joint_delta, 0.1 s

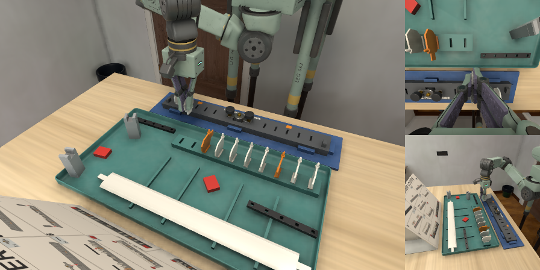R joints 73 109 -66 124 -61 98 50, 577 -33 86, 1 0 -100, 12 -99 0, 2. Torso joints 576. Base. Camera 1009 312 468, -61 -42 -67, -55 83 -2

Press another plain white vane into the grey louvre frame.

R586475538552518523473498 B500500500
